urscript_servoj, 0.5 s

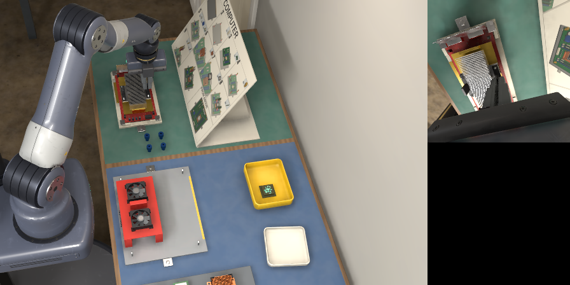R joints -51 47 77 0 57 -39, 380 396 877, 0 0 -100, 100 0 0, 4. Torso joints 484. Base. Camera 236 -845 2269, 17 57 -80, 98 -21 6
servoj([-0.8908, 0.8150, 1.3371, 0.0010, 0.9926, -0.6775])
rq_move(247)
set_torso([0.484])
set_base([0.000, 0.000, 0.0000])

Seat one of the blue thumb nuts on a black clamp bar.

servoj([-0.8916, 0.8132, 1.3319, 0.0008, 1.0006, -0.6765])
rq_move(219)
